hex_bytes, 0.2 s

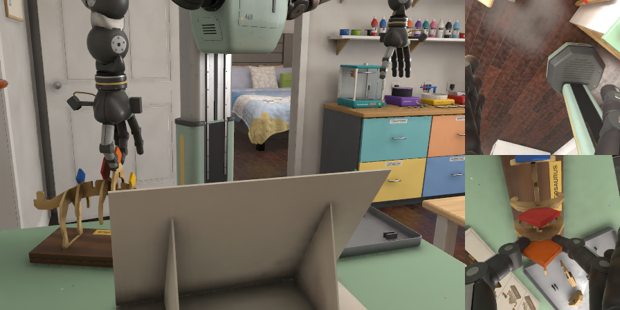R -235 224 831, 1 100 7, 10 -7 99, 20, tips 0 -21 144, 23 87 141, 0 17 146, -23 78 144. L 536 68 1406, 0 100 0, -69 0 -72, 126, tips 0 76 145, 23 -74 147, 0 -74 147, -23 -74 147. Base. Camera 439, 0 25 97, 100 -1 0

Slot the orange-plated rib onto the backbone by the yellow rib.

7ED80484B7D6809801F4D8008008008008008008008008008008008007FE7FC801800800800000800800800800800800800800800800800800800800800
